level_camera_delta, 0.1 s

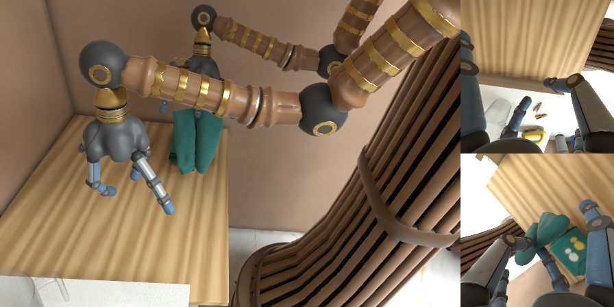R -44 530 847, 1 94 -34, -2 34 94, 3, tips 0 -14 176, 115 0 177, 1 9 173, -116 0 177. L -188 514 489, 0 100 0, 58 0 82, 43, tips 0 31 179, 146 0 157, 0 -31 178, -146 0 157. Camera 827, 7 63 77, 99 -12 0

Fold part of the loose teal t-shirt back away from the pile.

R500500500500500500497t500509495i501500500m499491495r500500500 L500500500500500500501t500500500i499500501m500501500r500500500
